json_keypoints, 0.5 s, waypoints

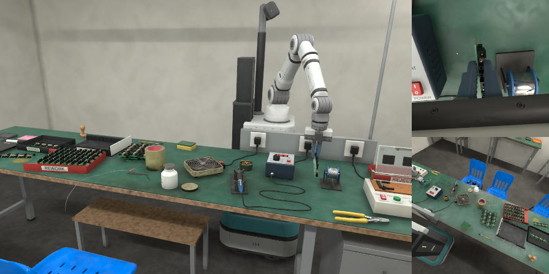R 256 -523 106, -1 -1 -100, 100 -3 -1, 8. Base. Camera 120 -1837 569, -26 92 -30, 96 27 0
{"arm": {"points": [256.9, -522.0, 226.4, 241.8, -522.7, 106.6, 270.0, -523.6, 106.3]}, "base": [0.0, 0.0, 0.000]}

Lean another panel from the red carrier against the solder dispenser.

{"arm": {"points": [305.1, -523.3, 204.3, 256.8, -523.0, 93.9, 275.9, -523.5, 87.4]}}
